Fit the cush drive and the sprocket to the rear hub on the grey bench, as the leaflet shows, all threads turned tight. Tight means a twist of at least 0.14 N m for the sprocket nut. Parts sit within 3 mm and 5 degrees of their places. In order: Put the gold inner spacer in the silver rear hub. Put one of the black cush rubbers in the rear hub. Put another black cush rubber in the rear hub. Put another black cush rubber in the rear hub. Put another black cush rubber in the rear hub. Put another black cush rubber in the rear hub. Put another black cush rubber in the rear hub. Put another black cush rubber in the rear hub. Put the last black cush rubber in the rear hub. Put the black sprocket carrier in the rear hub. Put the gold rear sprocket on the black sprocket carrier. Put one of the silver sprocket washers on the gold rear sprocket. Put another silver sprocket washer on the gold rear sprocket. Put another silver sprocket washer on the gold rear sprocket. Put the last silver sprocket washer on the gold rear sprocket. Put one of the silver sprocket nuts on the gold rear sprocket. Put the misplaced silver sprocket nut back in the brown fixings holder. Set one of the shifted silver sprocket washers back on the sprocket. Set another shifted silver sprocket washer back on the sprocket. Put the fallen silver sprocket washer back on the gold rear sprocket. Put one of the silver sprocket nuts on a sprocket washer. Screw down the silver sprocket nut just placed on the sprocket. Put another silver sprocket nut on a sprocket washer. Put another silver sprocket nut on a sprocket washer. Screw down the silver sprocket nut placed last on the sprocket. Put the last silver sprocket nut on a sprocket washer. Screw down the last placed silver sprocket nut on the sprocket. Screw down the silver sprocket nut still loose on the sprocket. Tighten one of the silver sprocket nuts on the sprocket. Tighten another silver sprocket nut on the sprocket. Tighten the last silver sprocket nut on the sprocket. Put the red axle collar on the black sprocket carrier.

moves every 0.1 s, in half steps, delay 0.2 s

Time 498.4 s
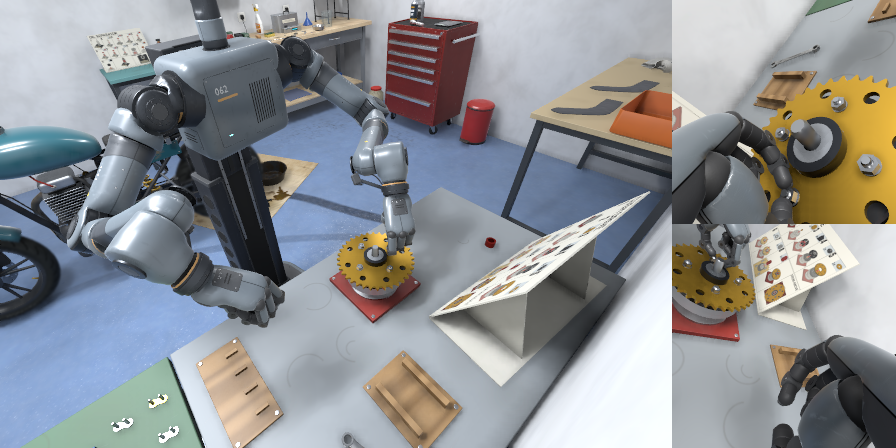C541 R454622327500600500600500502007t517530608i525563609m506544574r487540567e362607369 L524643387500600500483500599001t515467608i525444610m506455564r486458557e516603501

Lt501505500i501493500m500500502r500500501
Li501492499m500501505r500501505
Lt502501500i501495499m500502507r500501505
Lm500501507r500501506
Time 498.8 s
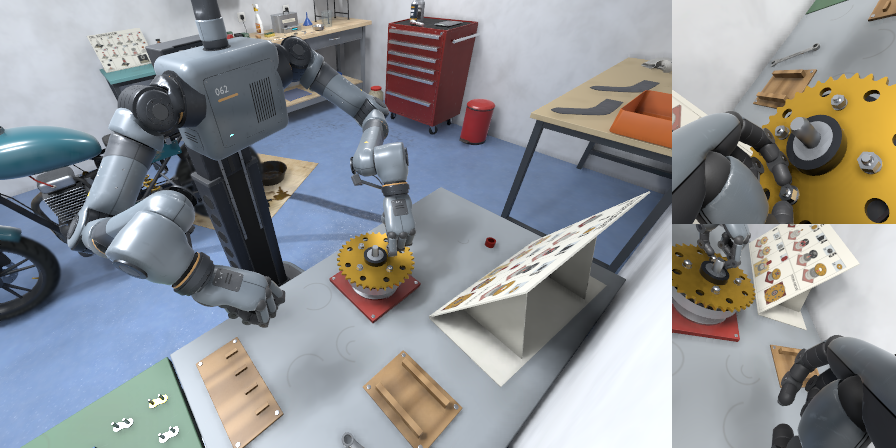C541 R454622327500600500600500502007t517530608i525563609m506544574r487540567e362607369 L524644387500600500483500599006t515470608i525441610m506455564r487458558e516603501

Lm500500506r500500505
Lm500499504r500500504
hold
hold
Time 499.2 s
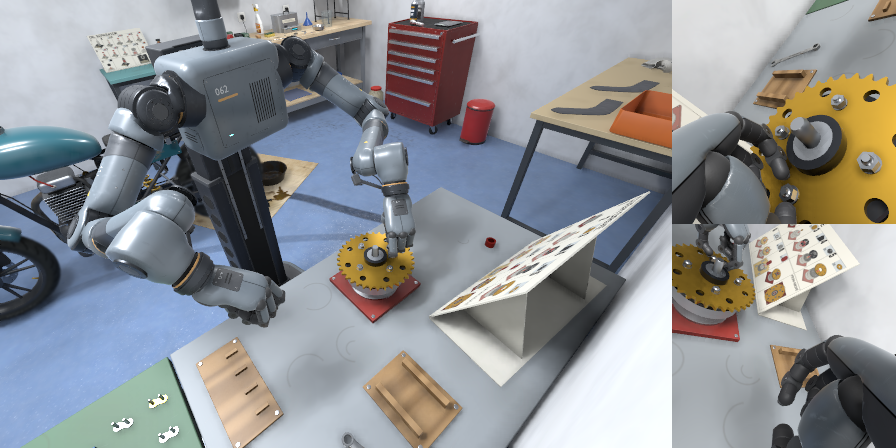C541 R454622327500600500600500502007t517530608i525563609m506544574r487540567e362607369 L524644387500600500483500599009t517472608i526436609m506457572r487460564e516603501

L500498500500488500500m500500501
L501498502500476500500
L499500502500470500500
L499500502500468500500
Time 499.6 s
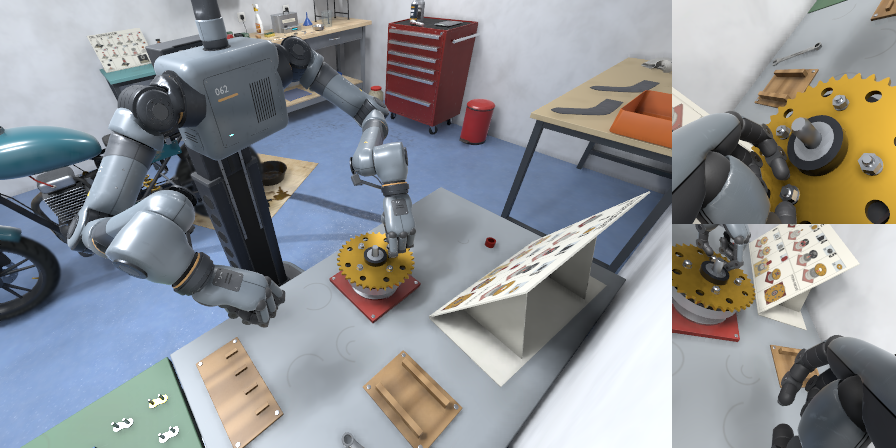C541 R454622327500600500600500502007t517530608i525563609m506544574r487540567e362607369 L524644387500600500480500598009t517472608i526436609m506456574r487459566e516604501

L500500500500466500500
L500498500500466500500
L501500502500466500500
L501500502500466500500
